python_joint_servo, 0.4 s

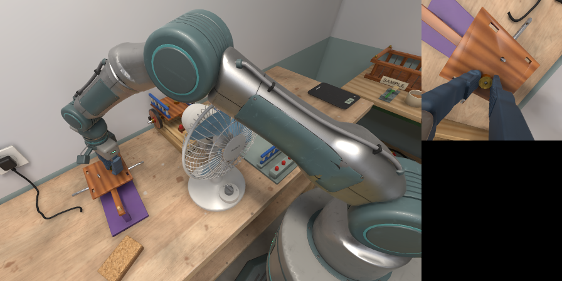R joints -19 53 71 -2 47 103, 712 224 102, 15 2 -99, 98 13 15, 23. Torso joints 273. Base. Camera 135 322 658, 49 -52 -70, -75 -66 -4
arm.servo_j([-0.328, 0.933, 1.248, -0.042, 0.812, 1.791])
arm.gripper.move(0.023)
torso.move(0.273)
base.move(0.000, 0.000, 0.000)

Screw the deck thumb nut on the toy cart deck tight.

arm.servo_j([-0.338, 0.942, 1.232, -0.097, 0.838, 2.124])
arm.gripper.move(0.000)
